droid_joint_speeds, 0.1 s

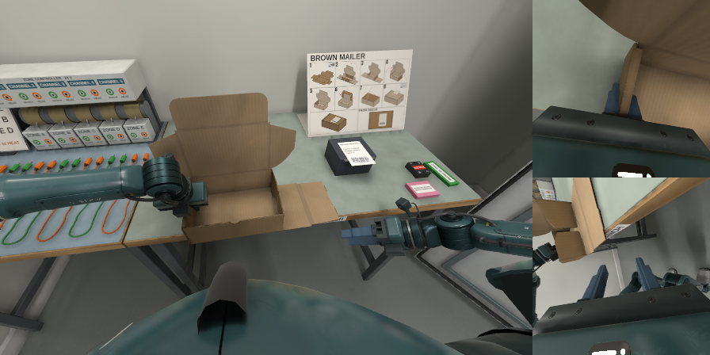R joints 56 89 -102 116 -21 24 -37, 332 -266 843, 34 75 -56, 0 -60 -80, 50. L joints 81 40 -101 113 -125 74 81, 469 138 874, 37 1 -93, 2 -100 -1, 9. Torso joints 403. Base. Head -8 46. Camera 109 -12 1332, 69 -10 -72, -15 -99 0

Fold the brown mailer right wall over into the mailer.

[0.06, -0.54, 0.03, -0.50, 0.03, -0.17, 0.69, 0.55, 0.00, -0.01, 0.00, -0.02, 0.01, -0.01, -0.01, 1.00, 0.000, 0.000, 0.000, 0.00, 0.00, 0.00]
